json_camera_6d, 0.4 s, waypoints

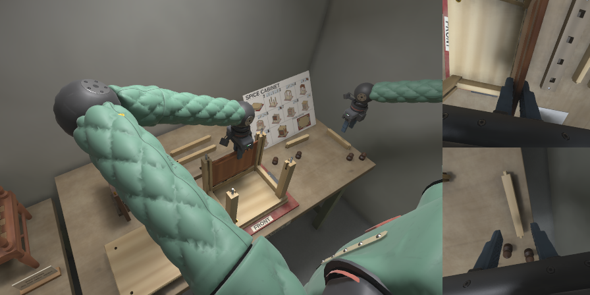R 626 -98 1298, -1 67 74, 85 -39 37, 46. L 67 28 1040, -1 67 74, -54 -63 56, 12. Base. Camera 998, 1 -67 -74
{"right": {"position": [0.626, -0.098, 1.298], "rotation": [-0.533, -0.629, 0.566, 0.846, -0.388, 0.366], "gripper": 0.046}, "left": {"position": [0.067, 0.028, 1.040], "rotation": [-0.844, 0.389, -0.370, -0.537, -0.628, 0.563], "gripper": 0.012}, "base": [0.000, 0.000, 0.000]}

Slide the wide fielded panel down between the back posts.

{"right": {"position": [0.627, -0.098, 1.298], "rotation": [-0.533, -0.629, 0.566, 0.846, -0.388, 0.366], "gripper": 0.046}, "left": {"position": [0.067, 0.027, 1.039], "rotation": [-0.843, 0.388, -0.371, -0.537, -0.628, 0.563], "gripper": 0.025}, "base": [0.000, 0.000, 0.000]}
